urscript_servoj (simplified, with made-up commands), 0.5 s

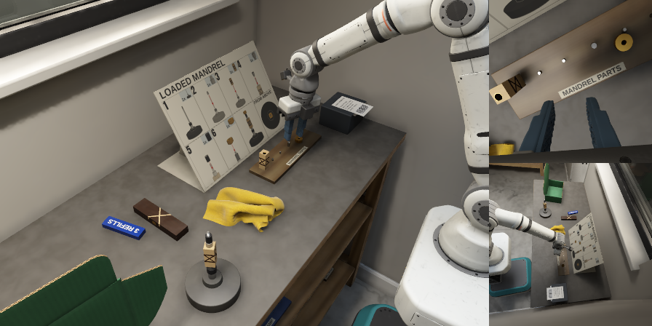R joints 9 22 107 3 47 -165, 569 -73 106, 8 3 -100, -44 -90 -6, 33. Torso joints 465. Camera 190 775 752, 42 -65 -63, -84 -54 0
servoj([0.1612, 0.3889, 1.8620, 0.0603, 0.8219, -2.8830])
rq_move(179)
set_torso([0.465])

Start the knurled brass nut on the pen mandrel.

servoj([0.2937, 0.5196, 1.6935, -0.0048, 0.9238, -2.8761])
